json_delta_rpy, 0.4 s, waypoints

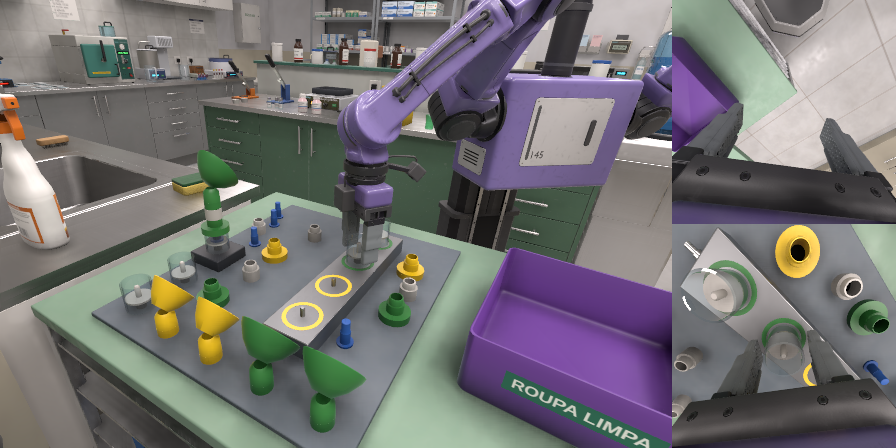R 297 -509 68, 0 0 -100, 97 25 0, 56. L 423 18 282, 0 0 -100, 0 100 0, 94. Base. Camera 810 -666 371, -88 19 -44, 20 98 4

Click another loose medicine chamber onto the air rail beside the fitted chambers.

{"right": {"position": {"x": 0.5, "y": -3.1, "z": 36.9}}, "left": {"position": {"x": 0.1, "y": -0.4, "z": -0.2}}, "base": {"forward": 0.1, "left": 0.0, "turn_left": 0.0}}
